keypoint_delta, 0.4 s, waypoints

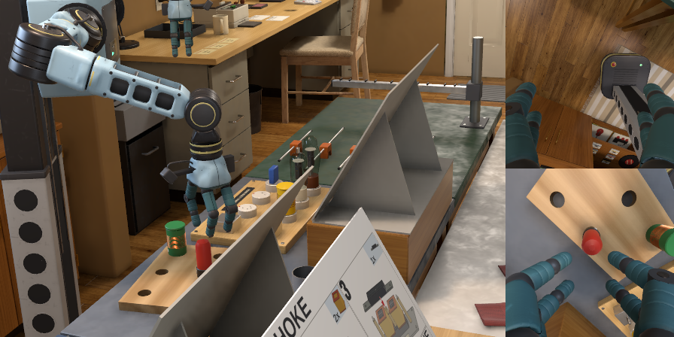R -110 628 1428, 0 100 0, -50 0 87, 38, tips 18 -27 131, 19 27 131, -19 27 131, -19 -27 131. L -220 470 2288, 0 100 0, 4 0 -100, 112, tips 19 66 131, 19 -66 131, -19 -66 131, -19 66 131. Base. Camera 754, -2 34 94, 100 5 0

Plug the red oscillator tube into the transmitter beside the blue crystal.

R495535501498500502502500494t500500500i500500500m500500500r500501500 L497502497499500500502499500 B500500500
